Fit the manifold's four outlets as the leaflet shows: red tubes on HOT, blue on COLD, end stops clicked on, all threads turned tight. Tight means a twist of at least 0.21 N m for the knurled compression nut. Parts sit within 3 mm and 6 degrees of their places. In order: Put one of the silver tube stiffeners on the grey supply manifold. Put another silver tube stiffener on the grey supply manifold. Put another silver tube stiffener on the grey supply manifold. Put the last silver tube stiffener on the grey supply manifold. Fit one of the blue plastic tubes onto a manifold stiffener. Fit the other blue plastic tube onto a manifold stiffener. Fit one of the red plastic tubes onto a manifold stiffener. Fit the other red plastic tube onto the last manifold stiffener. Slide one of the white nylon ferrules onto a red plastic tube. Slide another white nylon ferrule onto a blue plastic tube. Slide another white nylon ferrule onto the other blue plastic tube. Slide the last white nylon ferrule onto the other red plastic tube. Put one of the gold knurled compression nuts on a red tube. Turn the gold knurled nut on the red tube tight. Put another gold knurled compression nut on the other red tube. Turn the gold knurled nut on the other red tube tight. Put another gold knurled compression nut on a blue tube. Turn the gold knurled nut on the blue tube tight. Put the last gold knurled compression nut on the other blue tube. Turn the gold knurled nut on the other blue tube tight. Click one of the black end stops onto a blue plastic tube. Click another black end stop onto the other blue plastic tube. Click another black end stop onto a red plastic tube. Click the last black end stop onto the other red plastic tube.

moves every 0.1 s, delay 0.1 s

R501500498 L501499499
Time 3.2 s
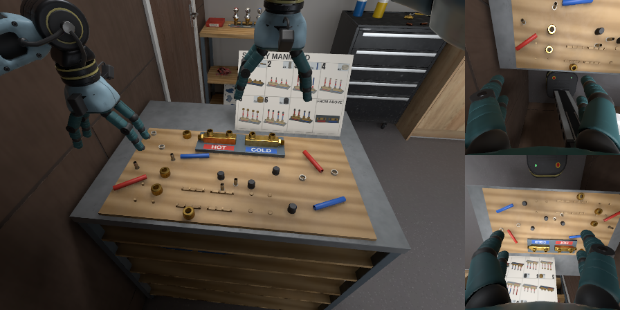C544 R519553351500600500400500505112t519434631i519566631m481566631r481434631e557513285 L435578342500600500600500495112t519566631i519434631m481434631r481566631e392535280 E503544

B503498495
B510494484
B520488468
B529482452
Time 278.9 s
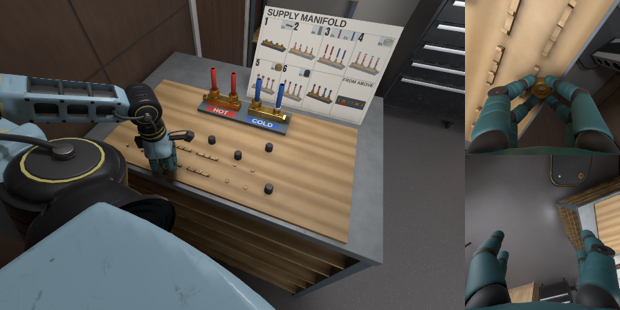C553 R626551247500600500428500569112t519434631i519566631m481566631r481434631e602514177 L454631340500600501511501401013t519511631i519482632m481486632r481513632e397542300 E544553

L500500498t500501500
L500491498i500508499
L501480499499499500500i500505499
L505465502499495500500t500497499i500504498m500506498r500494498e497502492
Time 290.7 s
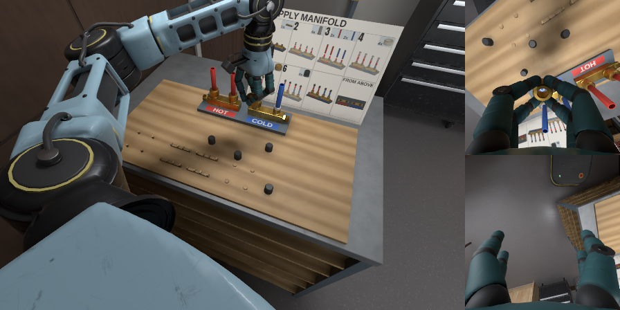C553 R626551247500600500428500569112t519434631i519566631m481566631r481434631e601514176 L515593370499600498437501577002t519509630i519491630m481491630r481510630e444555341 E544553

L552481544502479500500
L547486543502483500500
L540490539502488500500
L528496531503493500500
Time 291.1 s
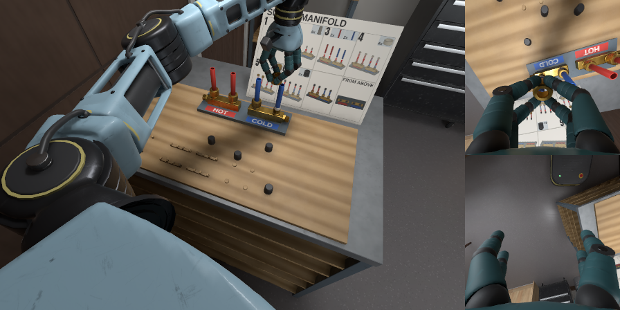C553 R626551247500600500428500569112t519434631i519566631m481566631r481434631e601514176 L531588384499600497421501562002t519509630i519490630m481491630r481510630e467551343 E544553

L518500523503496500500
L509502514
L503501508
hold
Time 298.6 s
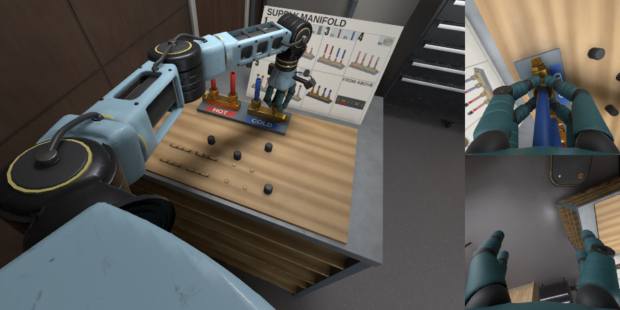C553 R626551246500600500428500569112t519434631i519566631m481566631r481434631e601514176 L535618388499600500434500425002t519509630i519491630m481490630r481510630e475559341 E544553

Li502512494m502512494r502487494
L498499499500500500500i502512494m502512494r502487494
Li502512494m502512494r502487494
Lt499495498i501509496m501509496r501490496
Lt500498500i500503499m500503499r500497499
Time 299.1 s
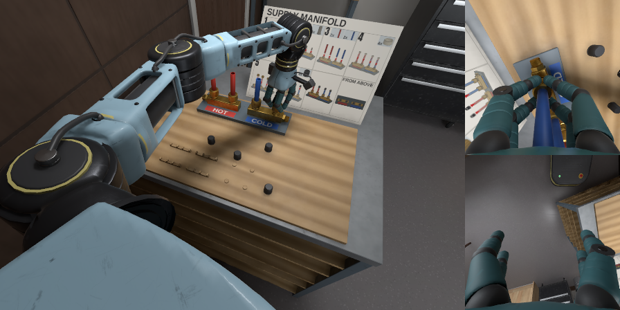C553 R626551246500600500428500569112t519434631i519566631m481566631r481434631e601514176 L535618388499600500433499426004t519509630i519489631m481489630r481511631e475559341 E544553

Lt500501500i500499500m500499500r500501500
L498500499500499500500t500503500i500497500m500497500r500503500
L498500499500495500500t500505500i500496500m500496500r500505500
L498500499500477500500t499508500i500494500m500494500r500507500
L498500500500455500500t499508500i500493500m500493500r500507500
L498499500500437500500t499504501i500493501m500494501r500504501
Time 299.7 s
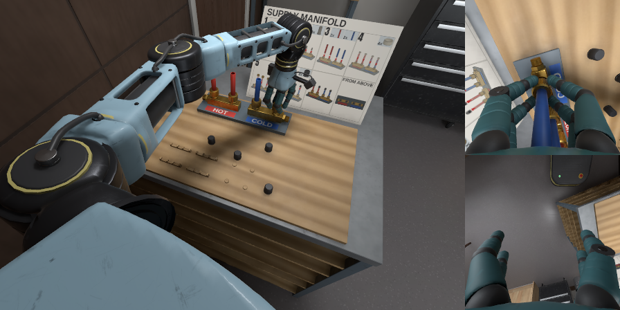C553 R626551247500600500428500569112t519434631i519566631m481566631r481434631e601514176 L535618388499600500448499414017t519517630i519484631m481483630r481517631e475559341 E544553

L499499499500429500500m500498501
L499499499500426500500i500499500r500500501
L499499499501425500500i500501500m500501500r500499500
L499499499501425500500i500502500
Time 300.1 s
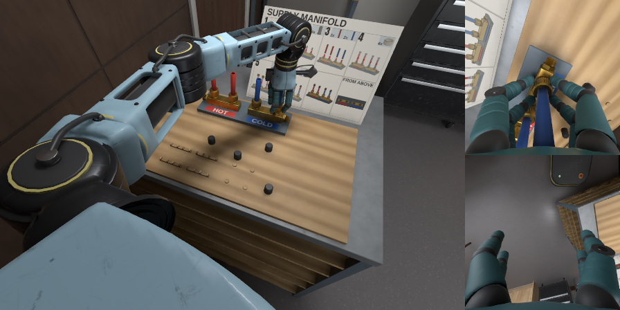C553 R626551247500600500428500569112t519434631i519566631m481566631r481434631e601514176 L535618388499600499524499403022t518518631i519480631m481481631r481519632e475559341 E544553

L499499499501425500500
L499499499500425500500
L499500499500425500500
L499500498500425500500
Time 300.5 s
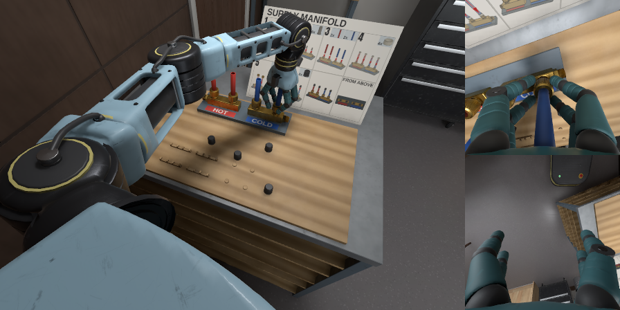C553 R626551247500600500428500569112t519434631i519566631m481566631r481434631e601514176 L535618388500600500582500443020t518518631i519482631m481481631r481518631e475560341 E544553

L499500498500425500500
L499499499500425500500
L499499499500425501500
L499499499500425501500
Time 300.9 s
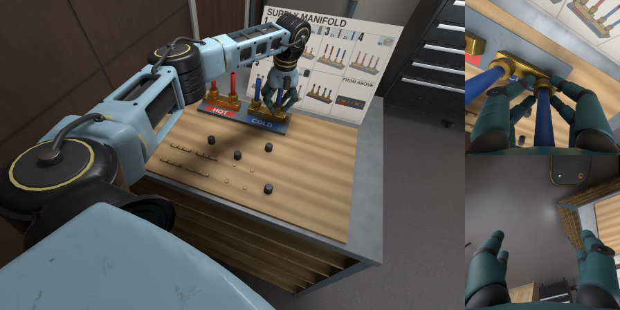C553 R626551247500600500428500569112t519434631i519566631m481566631r481434631e601514176 L535618388500600499598500521020t518518631i519482631m481481631r481518631e474560341 E544553

L499499499500425501500
L499499499501425500500
L499499499501425500500
L499500499501425500500
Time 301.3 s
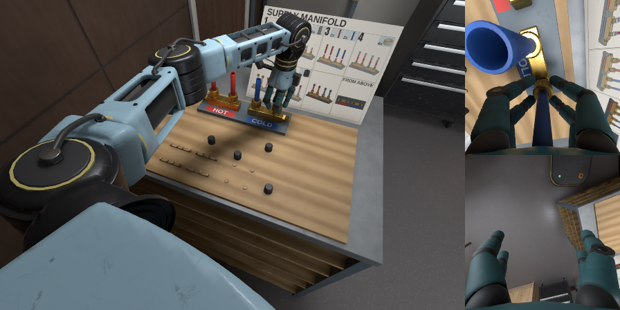C553 R626551247500600500428500569112t519434631i519566631m481566631r481434631e601514176 L535618388500600500542500591020t518518631i519482631m481481631r481518631e475561341 E544553

L499500499500425500500
L499500499500425500500
L499499499500424500500
L499499499500424500500
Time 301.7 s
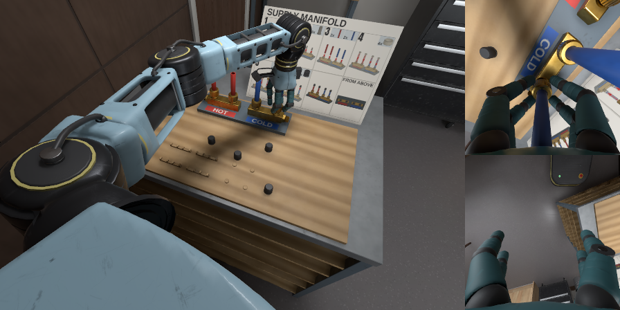C553 R626551247500600500428500569112t519434631i519566631m481566631r481434631e601514176 L535618388500600500472500596020t518518631i519482631m481481631r481518631e475561341 E544553

L499499498500425500500
L499500498500425500500
L499499499500425500500
L499499499500425500500
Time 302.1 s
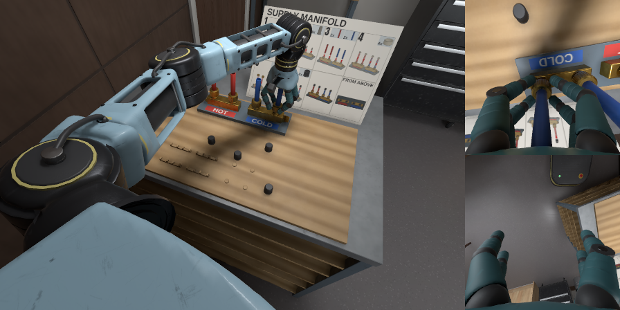C553 R626551247500600500428500569112t519434631i519566631m481566631r481434631e601514176 L535618388499600500411499545020t518518631i519482631m481481631r481518631e475562341 E544553

L499499499500429500500
L499500499500448500500
L499500499500470500500
hold
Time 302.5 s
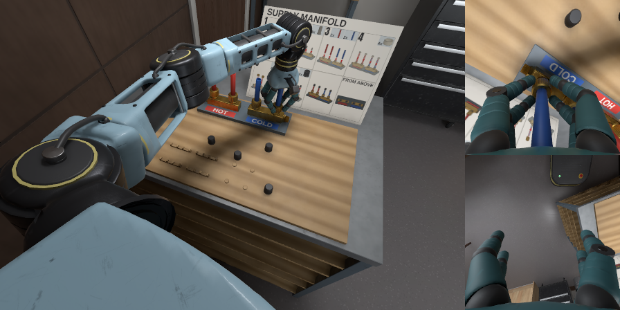C553 R626551247500600500428500569112t519434631i519566631m481566631r481434631e601514176 L535618388499600500403499476020t518518631i519482631m481481631r481518631e475562340 E544553

hold
hold
hold
Lt500494500i500505500m500505500r500494500
hold
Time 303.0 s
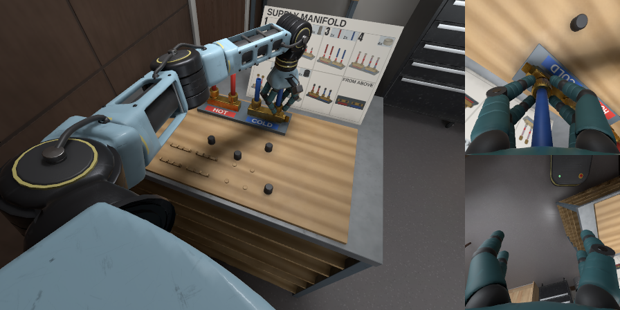C553 R626551247500600500428500569112t519434631i519566631m481566631r481434631e601514176 L535618388499600500405499470020t518518631i519482631m481482631r481518631e475563340 E544553

Lt500494500i500505500m500505500r500494500
Lt500494500i500499500m500505500r500494500
Lt500500499i500499500m500505500r500494500
L499499499500504500500m500500499r500494500
L499499499500523500500t500501499m500500499r500493499
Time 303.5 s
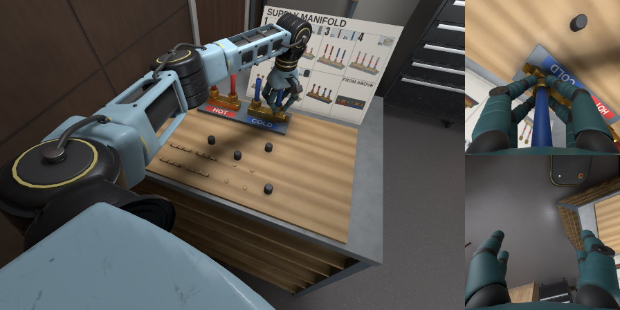C553 R626551247500600500428500569112t519434631i519566631m481566631r481434631e601514176 L535618388499600500405499470012t518512631i519484631m481487632r481510632e476563341 E544553

L499499499500546500500t500494499i500507498m500507498r500495497
L499499499500563499500t500490497i500512495m500513495r500489494
L500499499500572499500t500488496i500516493m500516493r500485492
L500499498500574499500r500486493
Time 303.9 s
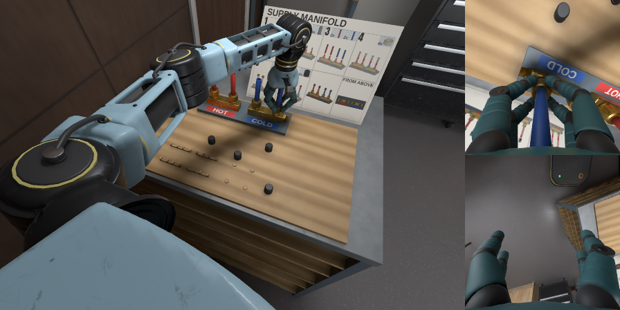C553 R626551247500600500428500569112t519434631i519566631m481566631r481434631e601514176 L535618388499600500400499507008t519510631i519486631m481489631r481508631e475562340 E544553

L499499498500576500500m500514494
L499498498500576500500
L499498498500576500500i500513495
L499498497500576500500
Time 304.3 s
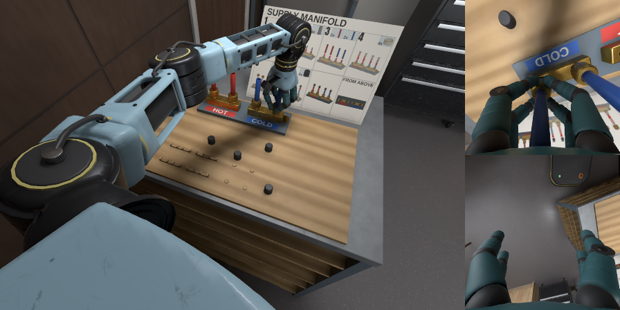C553 R626551246500600500428500569112t519434631i519566631m481566631r481434631e601514175 L535618388500600500445500584004t519508630i519487630m481490630r481508631e475561340 E544553

L498498497500576500500
L498499497500575500500
L497499498500575500500
L497498498500575500500
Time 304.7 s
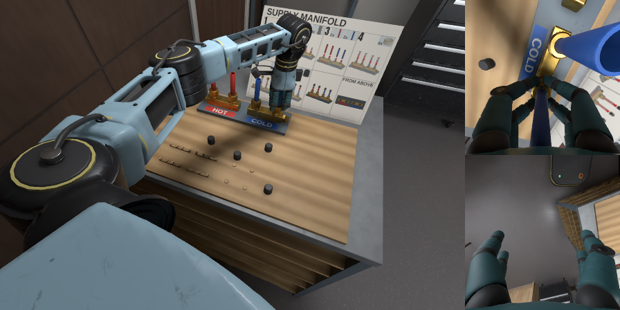C553 R626551246500600500428500569112t519434631i519566631m481566631r481434631e601514175 L535618388500600500524500597004t519508630i519488630m481491630r481508631e474561340 E544553

L497498498500576500500
L497498498500576500500
L497498499500576500500
L497498499500576500500
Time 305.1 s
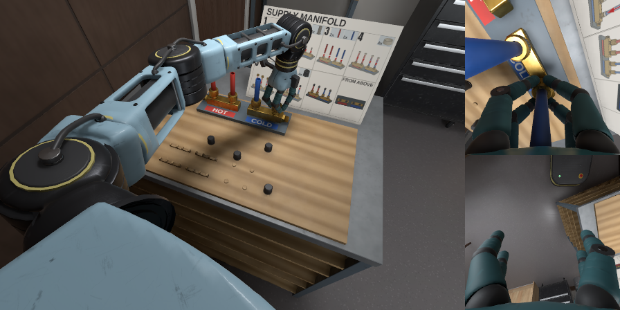C553 R626551246500600500428500569112t519434631i519566631m481566631r481434631e601514176 L535618388499600500588501548004t519508630i519488630m481491630r481508631e474560341 E544553

L497499499499576500500
L497499499499575500500
L497499500499575500500
L497499500500575499500
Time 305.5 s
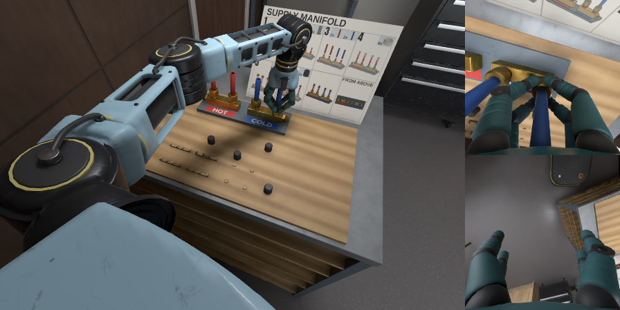C553 R626551246500600500428500569112t519434631i519566631m481566631r481434631e601514176 L535619388499600499597501477004t519508630i519488630m481491630r481508631e475560341 E544553

L497499500500576499500
L497499500500576499500
L497499500500576500500
L498499500500575500500
